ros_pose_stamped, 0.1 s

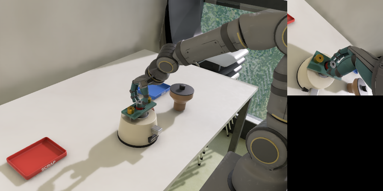R 468 -6 879, -1 1 -100, 95 -30 -1, 30, tips 13 18 105, 21 60 105, 5 60 106. Base. Camera 27 594 1334, 50 -71 -50, -79 -61 6
pose: {position: {x: 0.4684, y: -0.0061, z: 0.8791}, orientation: {x: -0.805, y: -0.593, z: 0.001, w: 0.005}}
gripper: {position: 0.0300}
thumb: {thumb_x: 0.0127, thumb_y: 0.0178, thumb_z: 0.1045}
index: {index_x: 0.0205, index_y: 0.0604, index_z: 0.1054}
middle: {middle_x: 0.0053, middle_y: 0.0604, middle_z: 0.1057}
base: {forward: 0.0000, left: 0.0000, turn_left: 0.000}

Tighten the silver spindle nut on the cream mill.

pose: {position: {x: 0.4692, y: -0.0074, z: 0.8794}, orientation: {x: -0.703, y: -0.711, z: 0.002, w: 0.002}}
gripper: {position: 0.0298}
thumb: {thumb_x: 0.0125, thumb_y: 0.0173, thumb_z: 0.1045}
index: {index_x: 0.0205, index_y: 0.0600, index_z: 0.1054}
middle: {middle_x: 0.0048, middle_y: 0.0606, middle_z: 0.1057}
